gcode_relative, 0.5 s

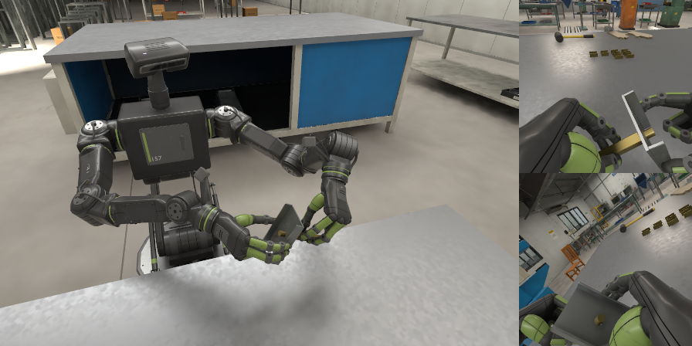R 636 221 125, 6 97 -24, 100 -6 3, 70, tips 15 5 124, 24 89 125, 6 89 125, -10 43 56, -22 42 51. L 642 288 105, 5 -60 -80, -100 -6 -2, 9, tips 18 -28 125, 28 -51 126, 6 -52 125, -10 -43 56, -22 -42 51. Camera 1063 60 591, -80 23 -56, 28 96 -1

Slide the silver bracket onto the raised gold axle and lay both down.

T1 G91 G1 X-0.4 Y4.5 Z-2.3 A1.2 B1.4 C2.8 S54.8
T2 G91 G1 X0.0 Y0.0 Z0.0 A0.0 B0.0 C0.0 S0.0
T2 M100 (thumb) -1.3 -0.1 0.3
T2 M100 (middle) 0.0 -2.1 0.9
